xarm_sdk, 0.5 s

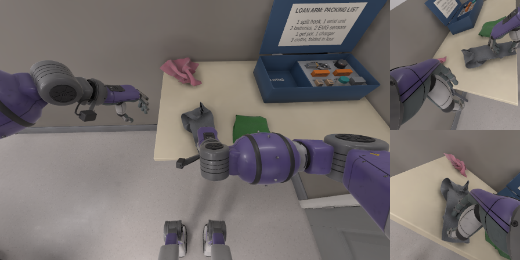R 381 -30 779, 8 0 -100, 100 0 8, 29, tips 15 25 124, 21 68 125, 4 69 125, -12 69 122. L 451 195 883, 0 0 -100, -71 70 0, 41, tips 15 -19 124, 21 -75 126, 4 -75 125, -12 -75 122. Base. Head 0 60. Camera 155 0 1290, 50 0 -87, 0 -100 0
right.set_servo_cartesian([381.2, -29.7, 779.2, 175.3, 0.0, 90.2])
right.set_gripper_position(255)
right.move_thumb(15.1, 24.7, 124.4)
right.move_index(21.3, 68.5, 124.9)
right.move_middle(4.0, 68.6, 124.9)
right.move_ring(-12.3, 69.2, 122.0)
left.set_servo_cartesian([450.8, 195.5, 882.7, -179.8, -0.2, -134.8])
left.set_gripper_position(361)
left.move_thumb(15.2, -18.8, 124.4)
left.move_index(21.2, -74.6, 125.8)
left.move_middle(3.9, -74.5, 125.4)
left.move_ring(-12.5, -74.6, 121.5)
base.move(0.0, 0.0, 0.0)
head.move(-0.1, 60.1)

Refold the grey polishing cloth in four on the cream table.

right.set_servo_cartesian([381.3, -29.4, 775.4, 175.3, -0.1, 90.2])
right.set_gripper_position(211)
right.move_thumb(14.8, 29.8, 124.3)
right.move_index(21.3, 65.5, 124.9)
right.move_middle(4.0, 64.6, 124.8)
right.move_ring(-12.3, 64.2, 122.0)
left.move_thumb(15.2, -18.5, 124.5)
left.move_index(21.0, -74.8, 125.3)
left.move_middle(3.8, -74.8, 125.2)
left.move_ring(-12.4, -74.7, 121.5)
